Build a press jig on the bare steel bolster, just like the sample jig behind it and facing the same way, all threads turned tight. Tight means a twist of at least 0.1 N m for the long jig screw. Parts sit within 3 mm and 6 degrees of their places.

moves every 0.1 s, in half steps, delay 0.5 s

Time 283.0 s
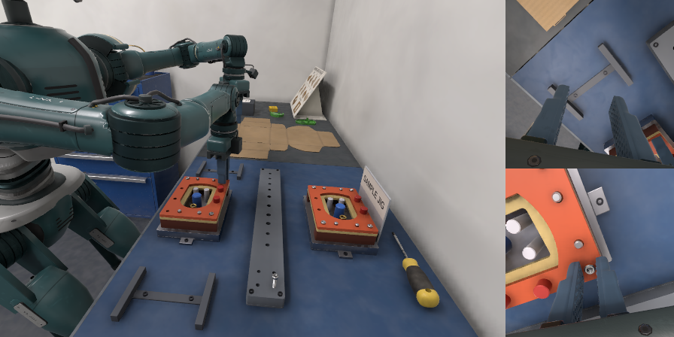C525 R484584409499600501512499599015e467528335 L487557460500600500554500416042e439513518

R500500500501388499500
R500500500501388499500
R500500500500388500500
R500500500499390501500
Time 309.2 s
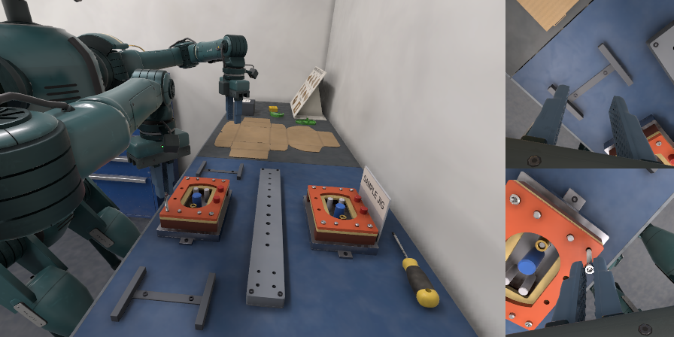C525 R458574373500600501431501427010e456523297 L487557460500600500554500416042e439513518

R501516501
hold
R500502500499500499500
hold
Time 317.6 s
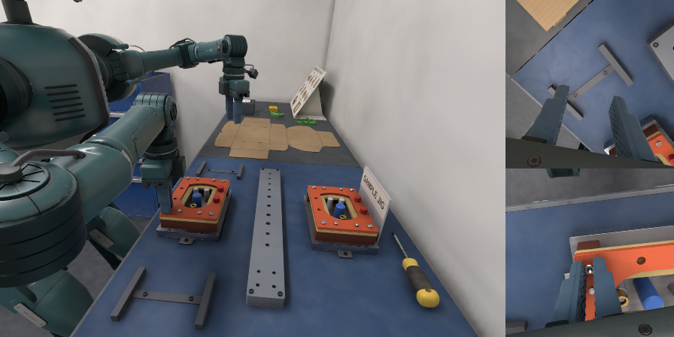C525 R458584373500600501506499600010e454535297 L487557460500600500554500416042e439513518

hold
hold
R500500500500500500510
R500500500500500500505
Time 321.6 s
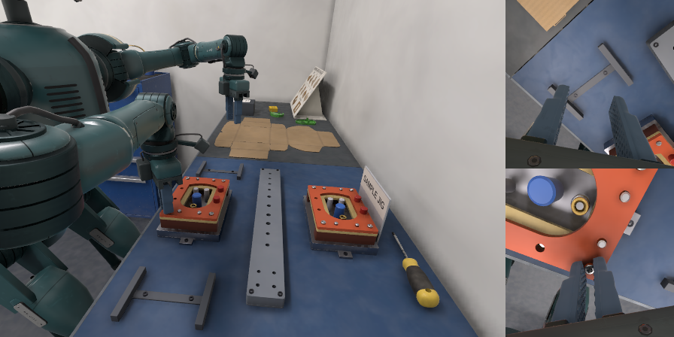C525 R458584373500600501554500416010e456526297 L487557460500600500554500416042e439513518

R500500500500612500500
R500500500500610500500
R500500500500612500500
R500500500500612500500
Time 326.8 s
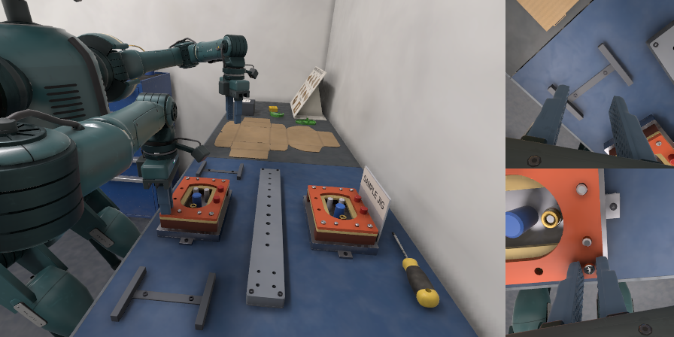C525 R458584373500600501517501402015e455526297 L487557460500600500554500416042e439513518

hold
hold
hold
R500500500500508500500
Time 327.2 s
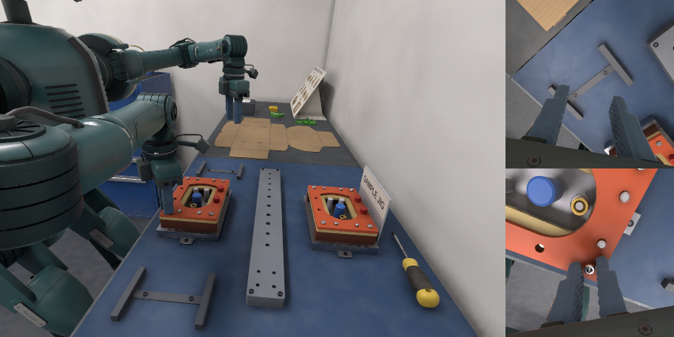C525 R458584373500600501554501416015e456526297 L487557460500600500554500416042e439513518

R500500500500546500500
R500500500500588500500
R500500500500608500500e500502500
R500500500500610500500
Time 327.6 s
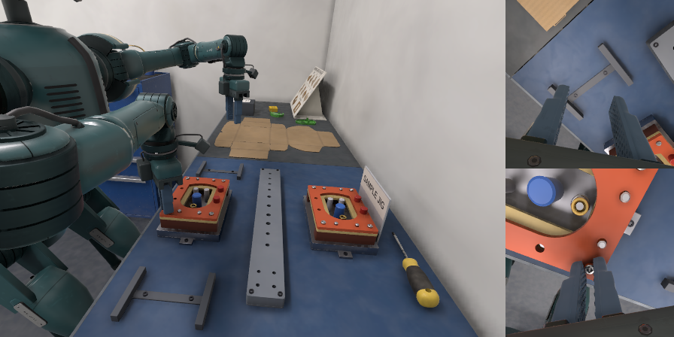C525 R458584373500600501554501416009e456526297 L487557460500600500554500416042e439513518

R500500500500612500500
R500500500500612500500
R500500500500610500500
R500500500500610500500
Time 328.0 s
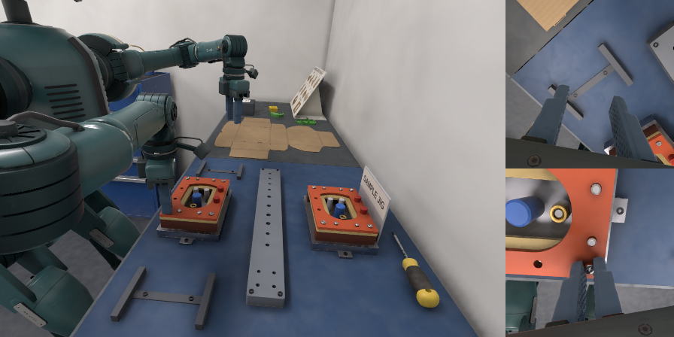C525 R458584373500600501513501401009e455527297 L487557460500600500554500416042e439513518

R500500500499610501500
R500500500499612501500
R500500500500612500500
R500500500500610500500e499504501
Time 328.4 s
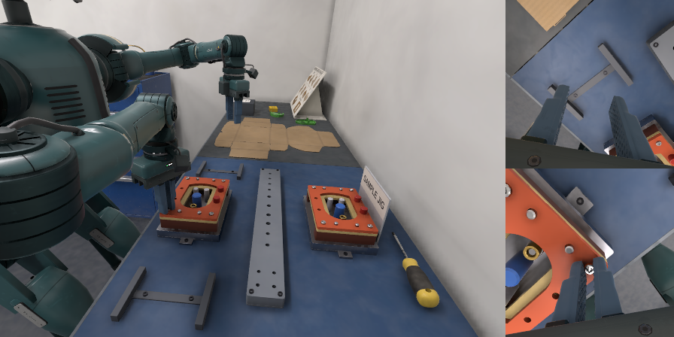C525 R458584373500600501435501424009e455528297 L487557460500600500554500416042e439513518

R500500500499612499500
R500500500499612499500
R500500500500612500500
R500500500500610500500
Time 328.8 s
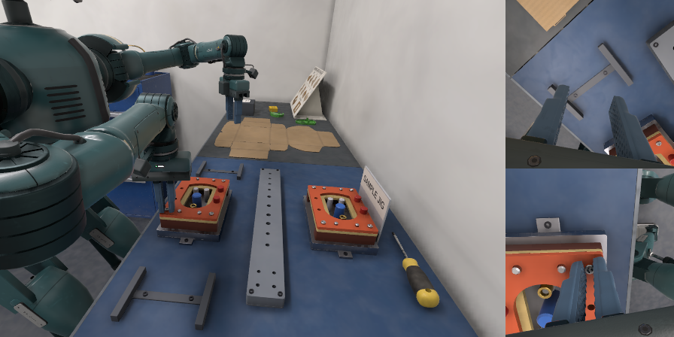C525 R458584373499600501400499496009e455530297 L487557460500600500554500416042e439513518

R500500500500610500500
R500500500500610500500
R501500501500612500500
R501500501500612500500e500506503
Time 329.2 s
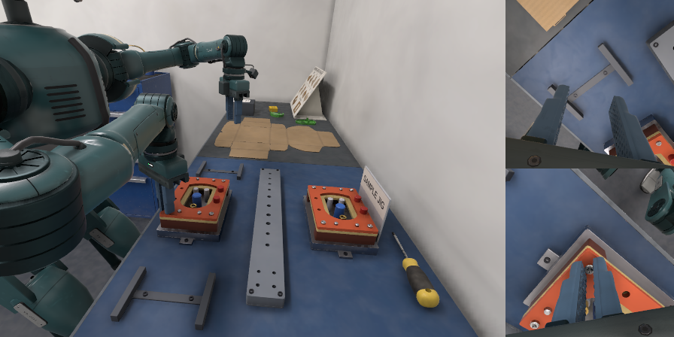C525 R458584373500600501431499572009e455532297 L487557460500600500554500416042e439513518

R501500501500610500500
R500500500500604500500
R500500500500566500500
hold
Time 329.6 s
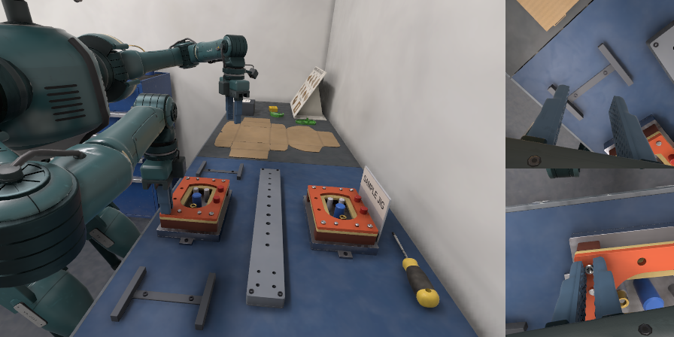C525 R458584373500600501506499600009e454535297 L487557460500600500554500416042e439513518

R500500500500504500500
hold
hold
R500500500500498500510
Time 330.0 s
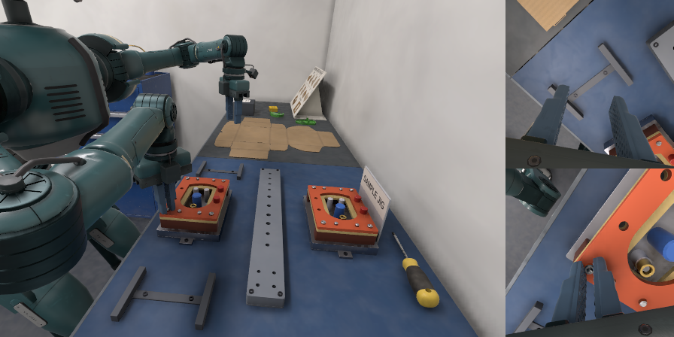C525 R458584373500600502574499567009e454537297 L487557460500600500554500416042e439513518

R500500500500498500505
hold
hold
R500500500500494500500
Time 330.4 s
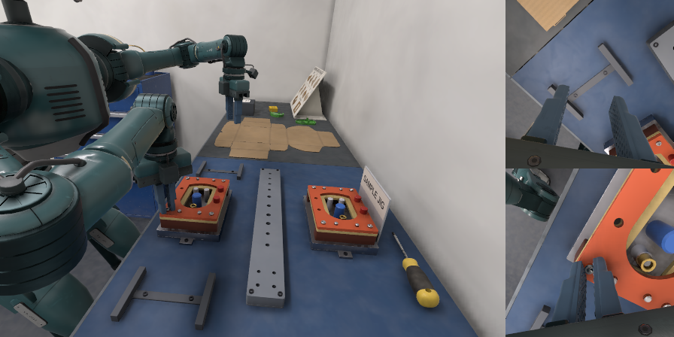C525 R458584373500600502577499564009e454538297 L487557460500600500554500416042e439513518

R500500500500454500500
R500500500500412500500
R500500500500394500500
R500500500500390500500
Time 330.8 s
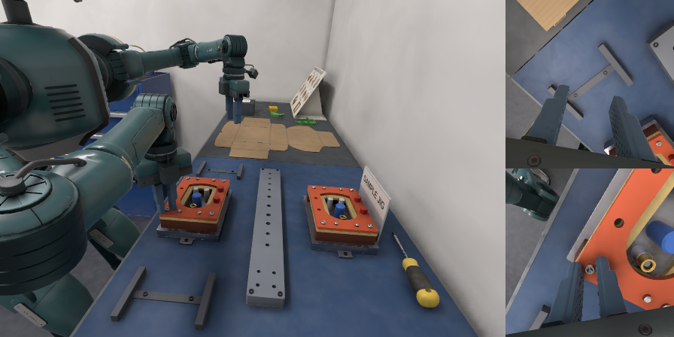C525 R458584373500600502577499564014e454538297 L487557460500600500554500416042e439513518

R500500500500388500500e503484497
R500500500500388500500
R500500500500388500500
R500498500500388500500
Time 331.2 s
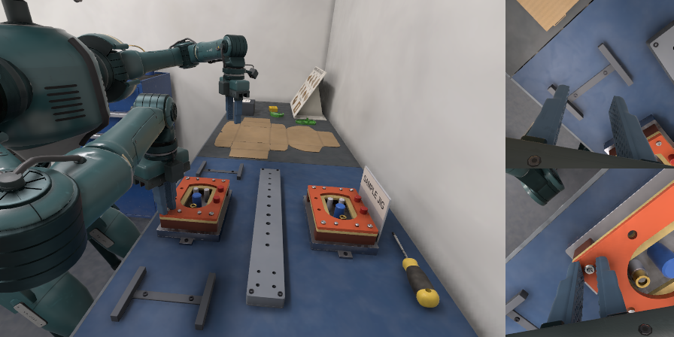C525 R458584373500600501542499591014e454537297 L487557460500600500554500416042e439513518

R500500500500390500500
R500500500500390500500e503484500
R500500500500388500500
R500500500501390501500
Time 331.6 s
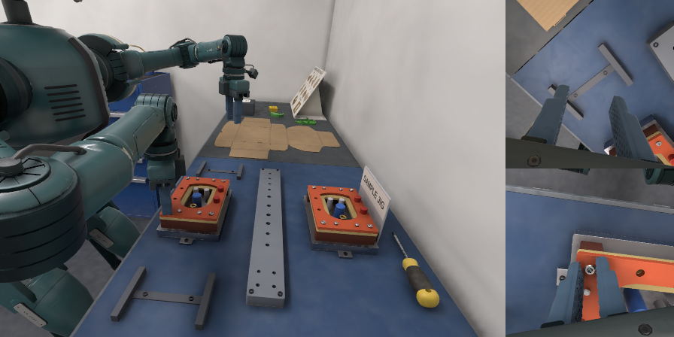C525 R458584373500600501461499592014e454534297 L487557460500600500554500416042e439513518

R500500500501390501500
R501500499500390500500
R500500500500388500500
R500500500500390500500
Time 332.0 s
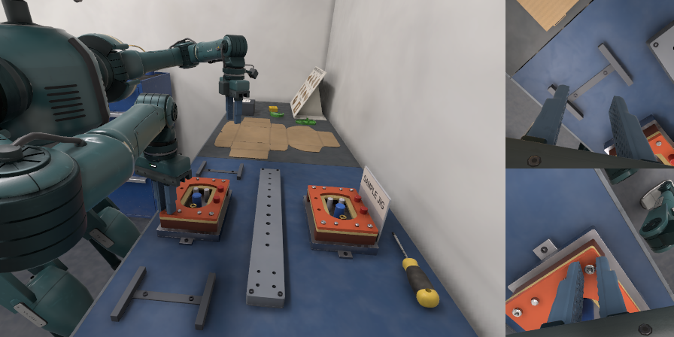C525 R458584373500600501406500533014e455531297 L487557460500600500554500416042e439513518

R500500500500390500500e501486499
R500500500500388500500
R500500500500390500500
R500500500500388500500
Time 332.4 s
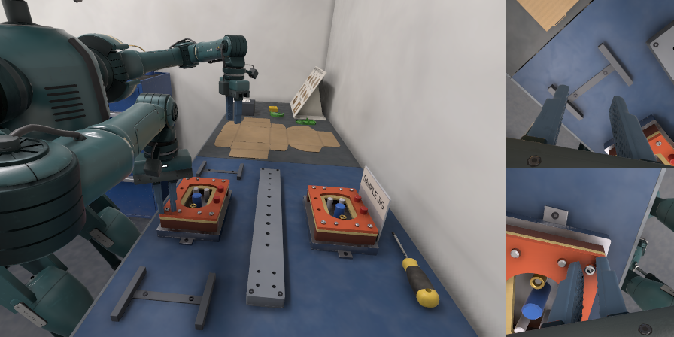C525 R458584373500600500412500452014e455529297 L487557460500600500554500416042e439513518

R500500500500388500500
R500500500500398500500
R500500500500436500500
hold
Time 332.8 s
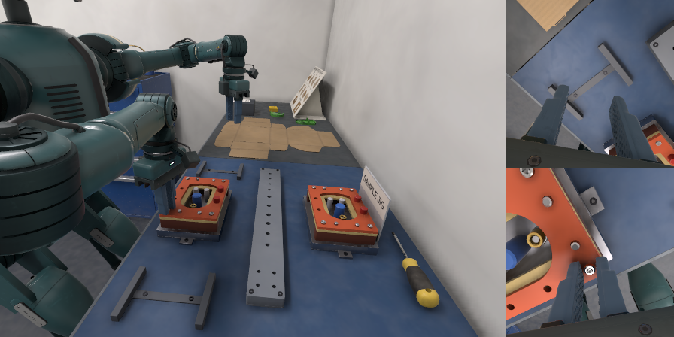C525 R458584373500600500476500403014e455527297 L487557460500600500554500416042e439513518

R500500500500496500500
R500498500500500500486
hold
hold
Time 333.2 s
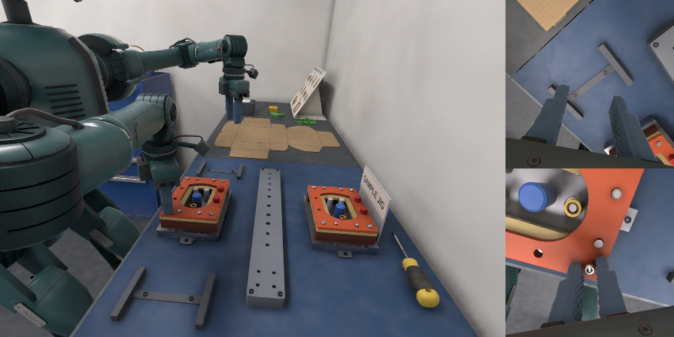C525 R458584373501600501550500414014e455526297 L487557460500600500554500416042e439513518

hold
R500500500500508500500
R500500500500546500500
R500500500500588500500e500502500
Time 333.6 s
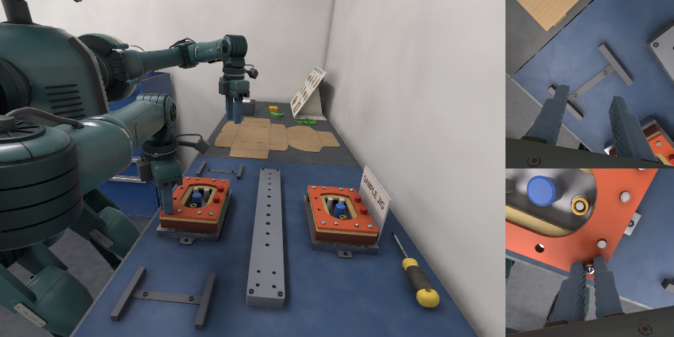C525 R458584373500600501554501416010e455526297 L487557460500600500554500416042e439513518

R500500500500608500500
R500500500500610500500
R500500500500610500500
R500500500500610500500
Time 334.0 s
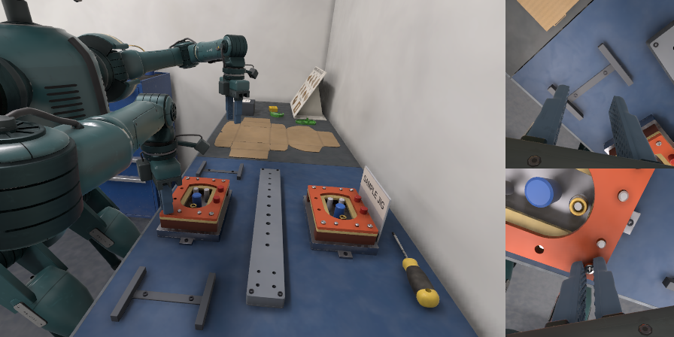C525 R458584373501600501548501413009e455526297 L487557460500600500554500416042e439513518

R500500500500612500500e500504500
R500500500500612500500
R500500500500610500500
R500500500500612500500
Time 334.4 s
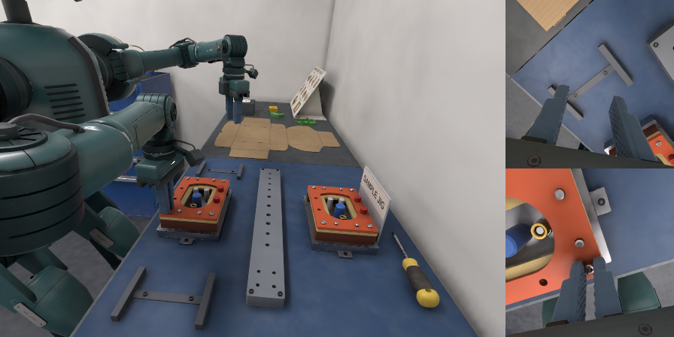C525 R458584373500600501472501404009e455527297 L487557460500600500554500416042e439513518

R500500500500612500500
R500500500500612500500
R500500500500612500500e499506499
R500500500500610500500
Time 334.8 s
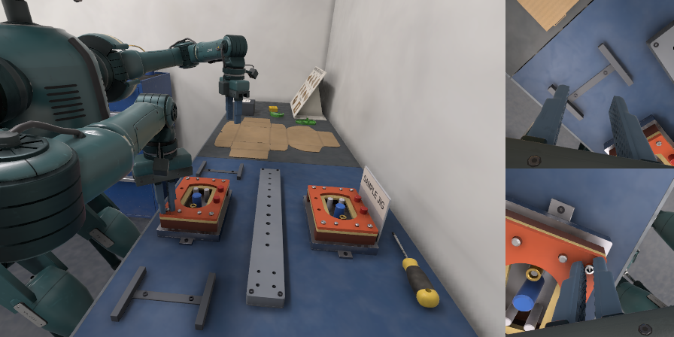C525 R458584373500600501410500456009e455529297 L487557460500600500554500416042e439513518

R500500500500612500500
R500500500500612500500
R500500500500610500500
R500500500500610500500
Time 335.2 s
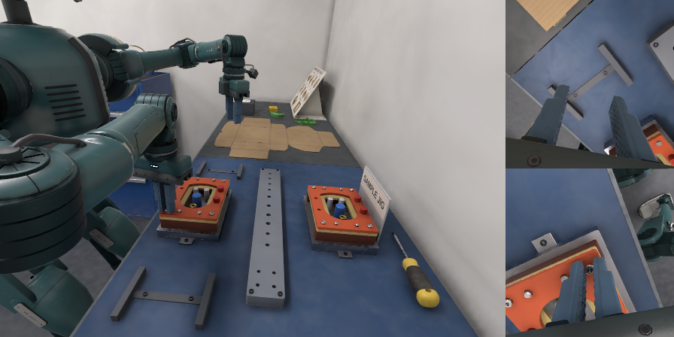C525 R458584373500600501407499538009e455531297 L487557460500600500554500416042e439513518

R500500500500610500500
R500500500500610500500e499506501
R500500500500612500500
R500500500500606500500
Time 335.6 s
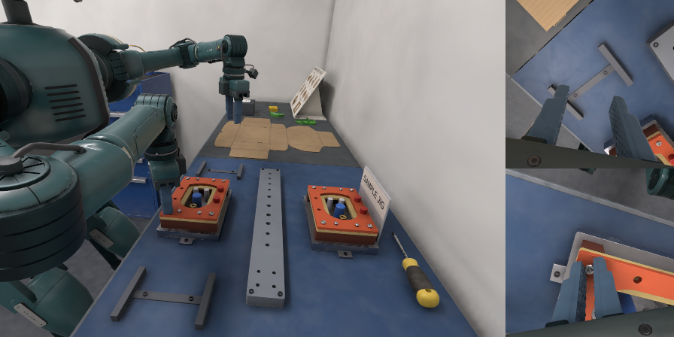C525 R458585373500600501466499594009e454533297 L487557460500600500554500416042e439513518

R500500500500564500500
R500500500500524500500
hold
hold
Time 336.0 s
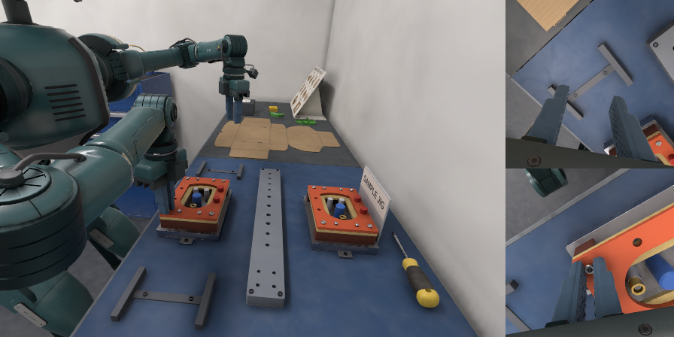C525 R458585373500600501546499589009e454536297 L487557460500600500554500416042e439513518

R500500500500498500510
R500500500500498500505
hold
hold
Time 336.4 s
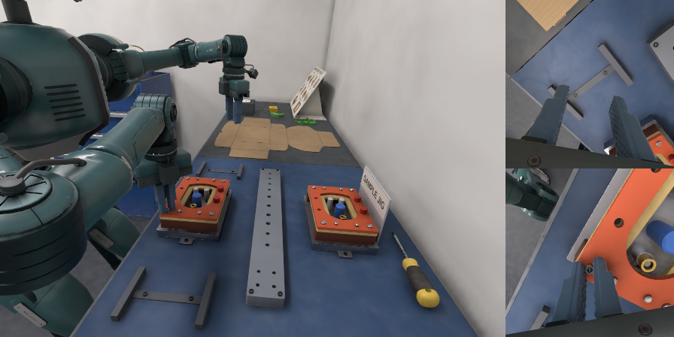C525 R458585373500600501577499564009e454538297 L487557460500600500554500416042e439513518

R500500500500492500500
R500500500500454500500
R500500500500414500500
R500500500500394500500
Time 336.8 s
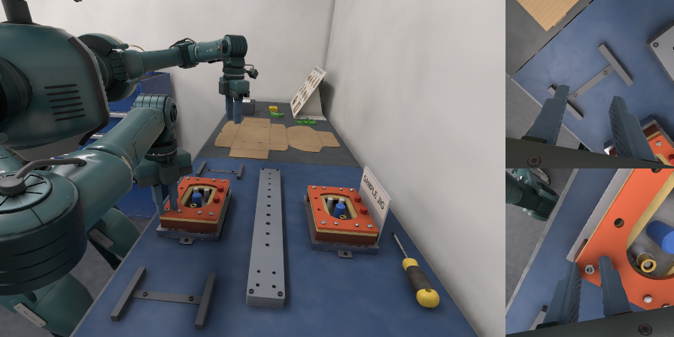C525 R458585373500600501577499564015e454538297 L487557460500600500554500416042e439513518

R500500500500390500500
R500498500500388500500e504482502
R500498500500390500500
R500500500500388500500
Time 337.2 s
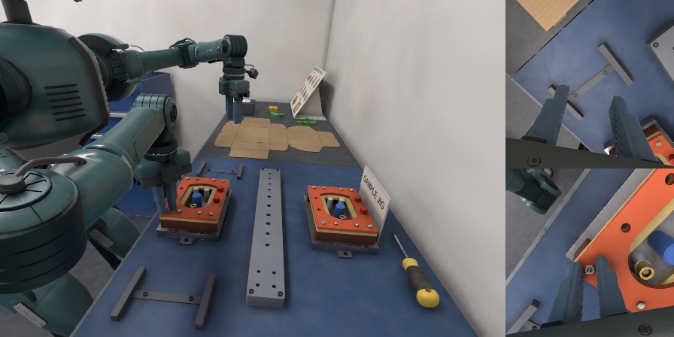C525 R458585373500600501560499580014e454537297 L487557460500600500554500416042e439513518

R500500500500388500500
R500500500500388500500
R500500500501388501500
R500500500501390501500e501484499
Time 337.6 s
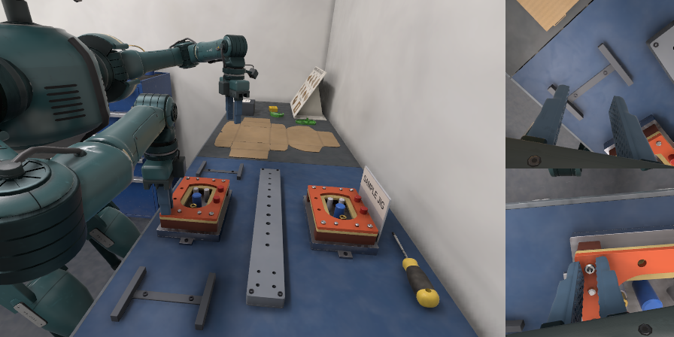C525 R458584373500600501481499598014e454534297 L487557460500600500554500416042e439513518

R500500500500388500500
R500500500500390500500
R500500500500390500500
R500500500500390500500
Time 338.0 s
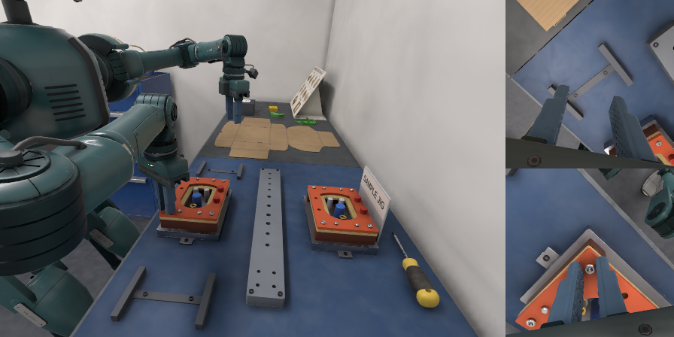C525 R458584373500600501415499552014e455532297 L487557460500600500554500416042e439513518

R500500500500390500500
R500500500501388501500
R500500500501388501500
R501500499500390500500e501482499
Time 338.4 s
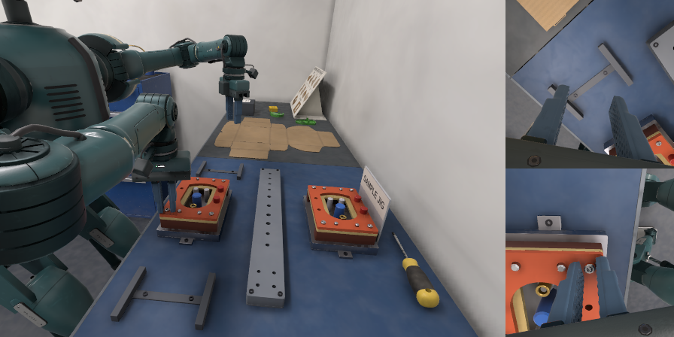C525 R458584373500600501404500471014e455529297 L487557460500600500554500416042e439513518

R500500500500390500500
R500500500500388500500
R500500500500398500500
R500500500500434500500
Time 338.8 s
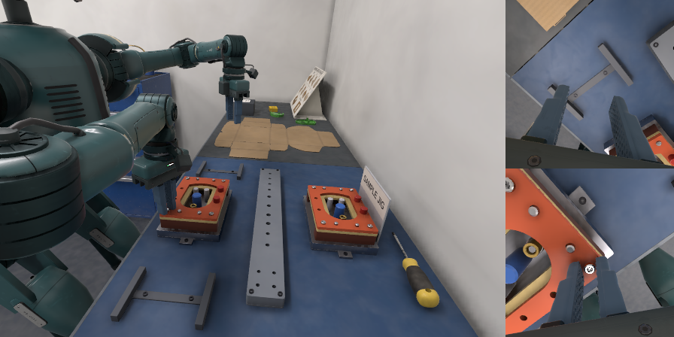C525 R458584373500600501457501410014e455528297 L487557460500600500554500416042e439513518

hold
hold
R500500500500500500486
hold
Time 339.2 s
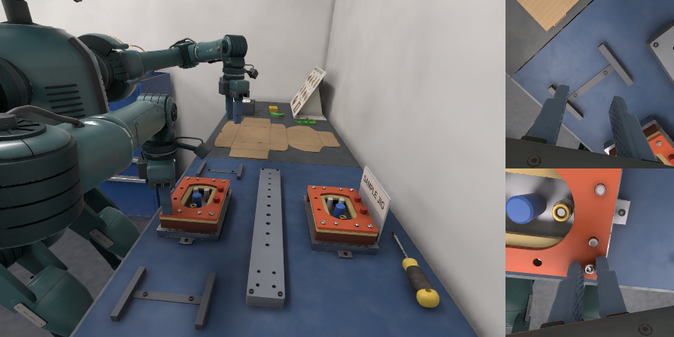C525 R458584373500600501537501407014e456525297 L487557460500600500554500416042e439513518

hold
hold
R500500500500508500500
R500500500500548500500
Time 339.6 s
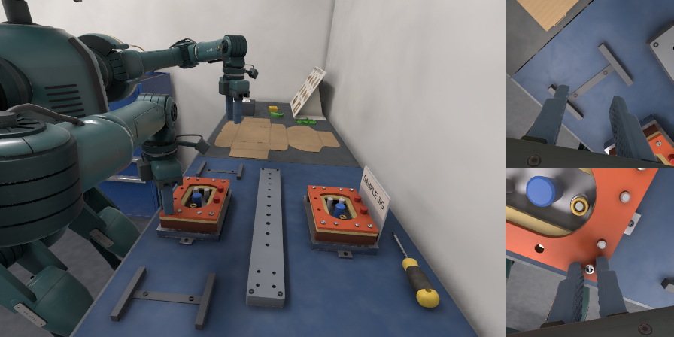C525 R458584373500600501554501416014e456525297 L487557460500600500554500416042e439513518

R500500500500588500500
R500500500500608500500
R500500500500612500500
R500500500500612500500
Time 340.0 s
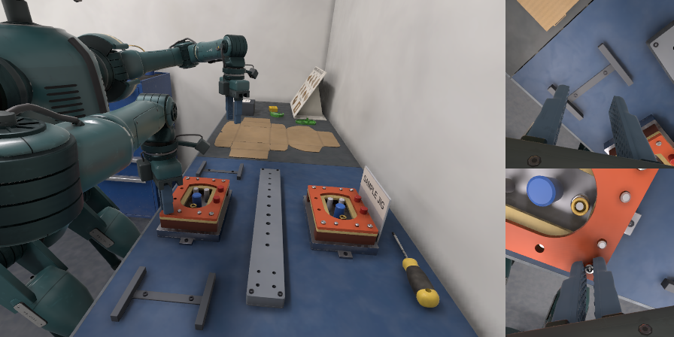C525 R458584373500600501554501416009e456525297 L487557460500600500554500416042e439513518

R500500500500610500500e500502503
R500500500500610500500
R500500500500610500500
R500500500500612500500
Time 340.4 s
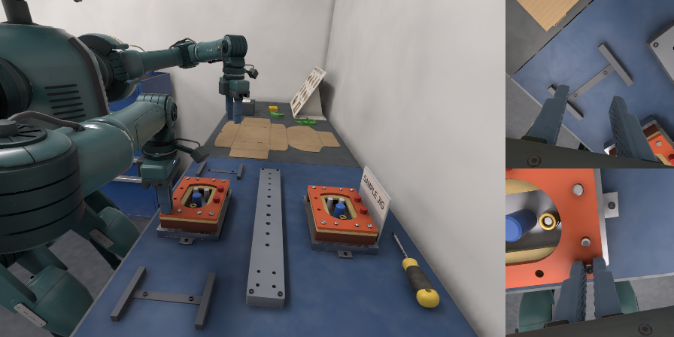C525 R458584373500600501492501400009e455527297 L487557460500600500554500416042e439513518

R500500500500612500500
R500500500500610500500
R500500500500610500500
R500500500500612500500
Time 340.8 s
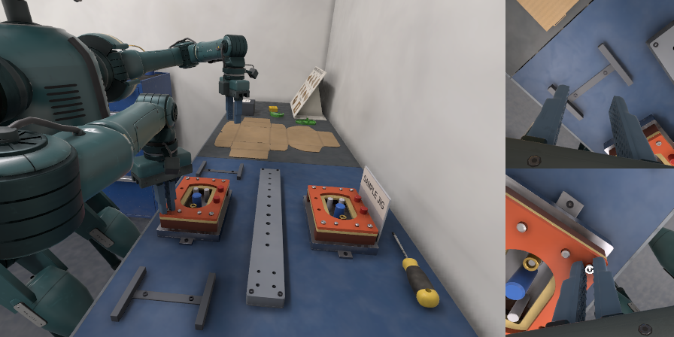C525 R458584373500600501421500438009e455528297 L487557460500600500554500416042e439513518

R500500500500612500500e499506499
R500500500500612500500
R500500500500612500500
R500500500500612500500
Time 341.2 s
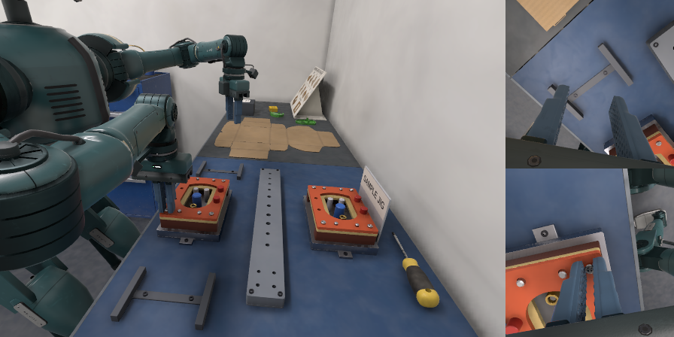C525 R458584373500600501401499517009e455530297 L487557460500600500554500416042e439513518

R500500500499612501500
R500500500499610501500
R500500500500612500500
R500500500500614500500e499506501
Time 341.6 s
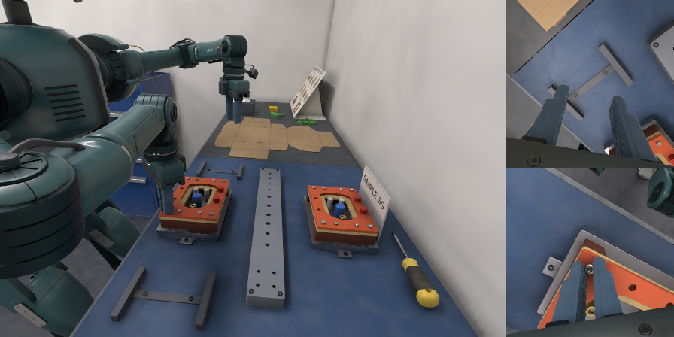C525 R458585373500600502447499585009e454532297 L487557460500600500554500416042e439513518

R501500501500604500500
R500500500500564500500
R500500500500526500500
hold
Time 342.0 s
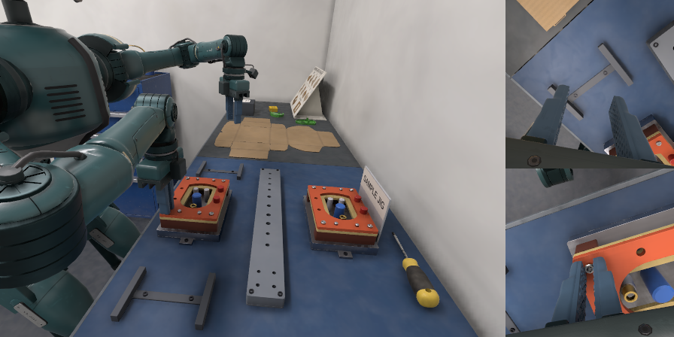C525 R458584373500600501526499596010e454535297 L487557460500600500554500416042e439513518

hold
R500500500500500500510
R500500500500500500506
hold
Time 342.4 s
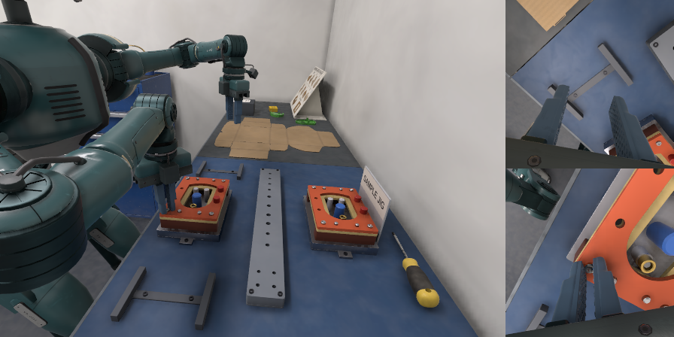C525 R458584373500600501576499565009e454537297 L487557460500600500554500416042e439513518

hold
hold
hold
hold
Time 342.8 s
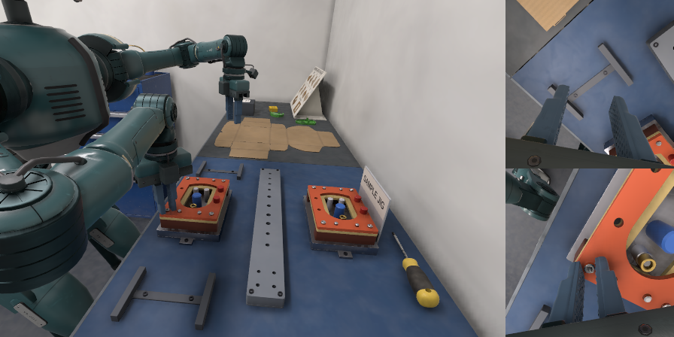C525 R458584373500600501577499564018e454537297 L487557460500600500554500416042e439513518

hold
R500482500
R500460500
R500438494
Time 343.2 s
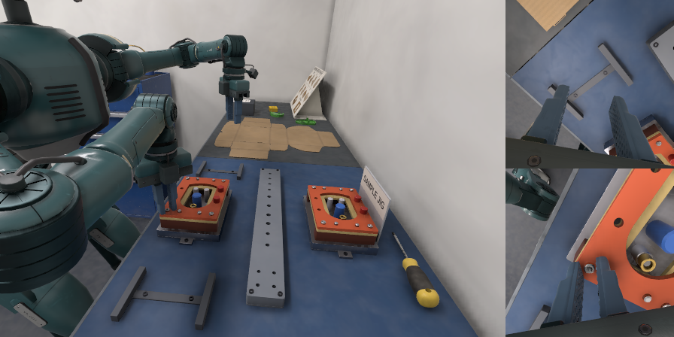C525 R458584373500600501577499564015e454537297 L487557460500600500554500416042e439513518

R499424487500500500540e503448492
R500416473500500500540e492422474
R498418463500500500540e480422464 Le500500500
R497424450e468442456
R495432439e455450449
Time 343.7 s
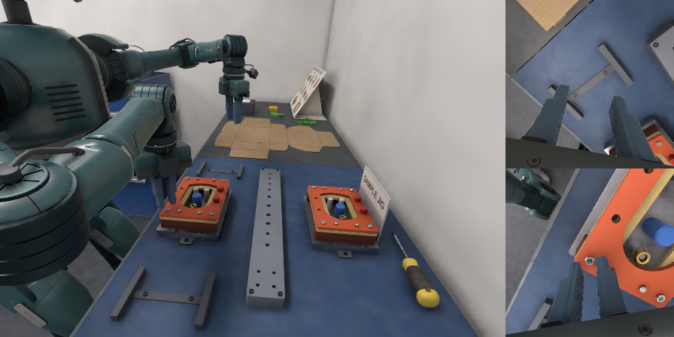C525 R458579373500600501577499564015e454535297 L487557460500600500554500416042e439513518

R494448438e448458447
R495466442e449474452
R497488456
R500504470
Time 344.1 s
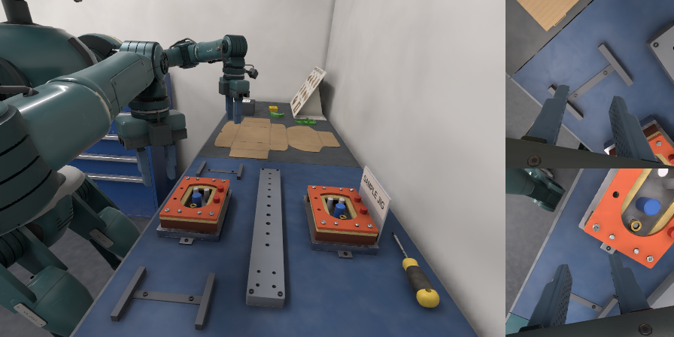C525 R458561366500600502577499564043e453521292 L487557460500600500554500416042e439513518

R500508486
hold
R500500500
hold
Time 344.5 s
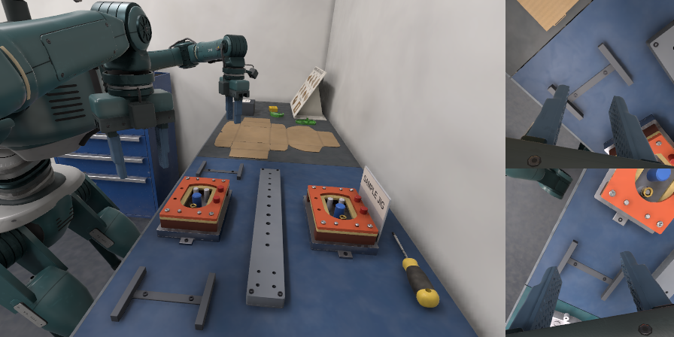C525 R457551353501600502577499564060e442512281 L487557460500600500554500416042e439513518

hold
hold
hold
hold
